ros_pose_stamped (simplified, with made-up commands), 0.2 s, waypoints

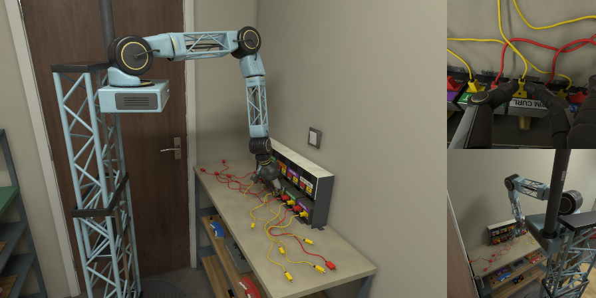R 688 136 67, 35 12 -93, -33 94 -1, 7, tips 0 -17 175, 30 126 156, 0 13 176, -30 127 155. Base. Camera 285 -1076 737, 11 94 -34, 99 -11 2
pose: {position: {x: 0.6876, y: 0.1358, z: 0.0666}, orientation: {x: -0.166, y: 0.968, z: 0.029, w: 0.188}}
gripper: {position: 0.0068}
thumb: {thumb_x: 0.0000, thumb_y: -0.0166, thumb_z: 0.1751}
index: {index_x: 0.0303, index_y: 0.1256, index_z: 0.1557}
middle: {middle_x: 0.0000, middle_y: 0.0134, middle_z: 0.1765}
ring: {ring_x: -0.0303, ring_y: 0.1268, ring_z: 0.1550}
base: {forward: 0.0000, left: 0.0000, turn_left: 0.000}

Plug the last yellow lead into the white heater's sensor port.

pose: {position: {x: 0.6987, y: 0.1380, z: 0.0667}, orientation: {x: -0.168, y: 0.967, z: 0.033, w: 0.188}}
gripper: {position: 0.0000}
thumb: {thumb_x: 0.0000, thumb_y: 0.0083, thumb_z: 0.1629}
index: {index_x: 0.0303, index_y: 0.1259, index_z: 0.1554}
middle: {middle_x: 0.0000, middle_y: -0.0222, middle_z: 0.1559}
ring: {ring_x: -0.0303, ring_y: 0.1268, ring_z: 0.1551}
